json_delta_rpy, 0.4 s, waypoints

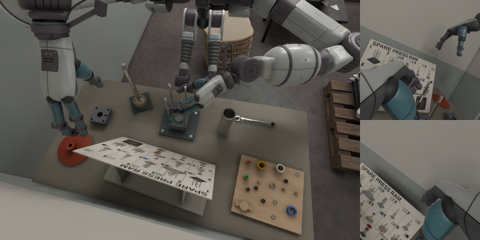R 799 -205 384, 0 0 -100, 100 2 0, 119, tips 21 -14 152, 30 130 154, 6 130 155. L 640 -15 209, 0 -88 -47, -97 11 -21, 64, tips 21 -16 153, 30 -100 155, 6 -100 154. Base. Camera 999 88 789, -42 -13 -90, -16 98 -6

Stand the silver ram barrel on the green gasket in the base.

{"right": {"position": {"x": 0.5, "y": 0.1, "z": 0.5}, "thumb": {"thumb_x": -0.1, "thumb_y": 0.0, "thumb_z": 0.0}}, "left": {"position": {"x": 0.0, "y": 39.7, "z": 70.1}, "rotation": {"roll": -0.1, "pitch": -0.1, "yaw": -0.1}, "thumb": {"thumb_x": -0.3, "thumb_y": -0.8, "thumb_z": -0.1}, "index": {"index_x": 0.0, "index_y": -0.2, "index_z": 0.0}, "middle": {"middle_x": 0.5, "middle_y": -0.7, "middle_z": 0.4}}, "base": {"forward": 0.0, "left": 0.4, "turn_left": 0.0}}
